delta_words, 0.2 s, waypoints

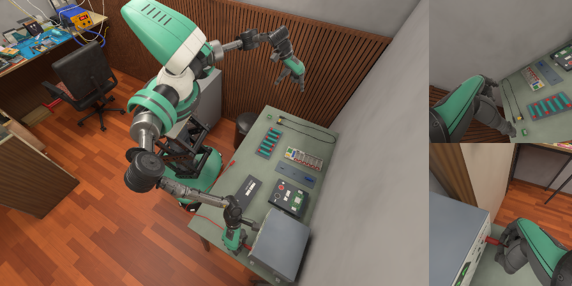R 105 916 122, 49 87 -2, -51 26 -82, 0, tips 17 37 106, 19 55 107, 7 44 72, -10 41 63, -21 40 58. L 328 609 722, 0 100 0, -91 0 41, 72, tips 15 12 123, 15 -105 124, 6 -44 80, -10 -40 72, -21 -38 71. Base. Camera 945, -1 83 56, 100 2 0

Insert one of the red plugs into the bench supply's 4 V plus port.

R right 7 near 4 tipaway 0t501501500i500500501m500500500r500500499l500500500 L right 2 down 1 near 1 tipaway 0 close 1t500500500i501499500m500500494r500500497l500500492 B500500500
